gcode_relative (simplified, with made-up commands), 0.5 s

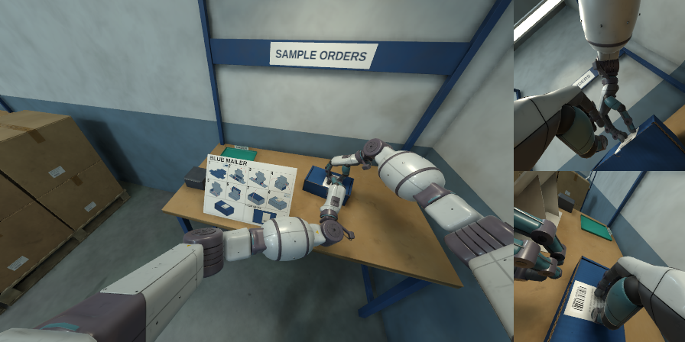R 834 -378 102, 0 0 -100, 65 76 0, 24, tips 20 36 153, 30 80 155, 6 81 155. L 722 -319 139, 89 -13 -44, -40 22 -89, 18, tips 22 -39 153, 29 -77 155, 6 -77 154. Base. Head 3 40. Camera 129 5 726, 77 4 -64, 5 -100 0

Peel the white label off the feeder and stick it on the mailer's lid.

T1 G91 G1 X-28.9 Y15.1 Z-0.5 A0.0 B0.0 C0.0 S27.3
T2 G91 G1 X-34.0 Y17.9 Z13.7 A1.1 B2.0 C-0.1 S17.8
